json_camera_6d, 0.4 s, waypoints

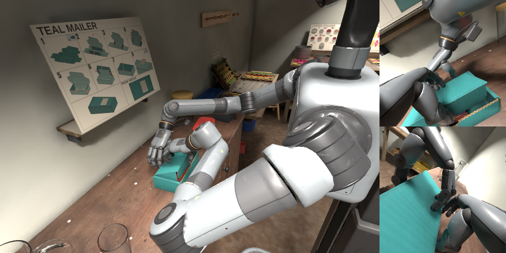R -113 149 915, 4 93 36, -47 34 -82, 64, tips 15 8 124, 27 86 125, 6 89 125, -16 90 121. L -40 130 863, -2 73 68, 94 25 -24, 62, tips 18 -8 124, 27 -85 125, 6 -89 124, -16 -86 121. Base. Camera 626, -4 -87 -49
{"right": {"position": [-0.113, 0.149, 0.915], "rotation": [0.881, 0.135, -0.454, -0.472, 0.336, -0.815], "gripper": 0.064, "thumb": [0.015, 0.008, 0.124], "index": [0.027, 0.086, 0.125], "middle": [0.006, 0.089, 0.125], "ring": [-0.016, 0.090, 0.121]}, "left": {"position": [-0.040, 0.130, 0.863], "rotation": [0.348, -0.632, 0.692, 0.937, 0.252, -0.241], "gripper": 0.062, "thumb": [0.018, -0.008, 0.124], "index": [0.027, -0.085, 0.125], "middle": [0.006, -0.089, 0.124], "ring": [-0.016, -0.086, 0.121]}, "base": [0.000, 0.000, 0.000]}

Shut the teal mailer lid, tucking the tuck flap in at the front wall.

{"right": {"position": [-0.111, 0.149, 0.913], "rotation": [0.883, 0.140, -0.447, -0.468, 0.326, -0.822], "gripper": 0.067, "thumb": [0.017, 0.004, 0.124], "index": [0.027, 0.089, 0.125], "middle": [0.006, 0.089, 0.125], "ring": [-0.016, 0.090, 0.121]}, "left": {"position": [-0.041, 0.137, 0.866], "rotation": [0.366, -0.626, 0.689, 0.925, 0.325, -0.197], "gripper": 0.046, "thumb": [0.018, -0.017, 0.124], "index": [0.027, -0.085, 0.125], "middle": [0.006, -0.085, 0.125], "ring": [-0.016, -0.085, 0.121]}, "base": [0.000, 0.000, 0.000]}
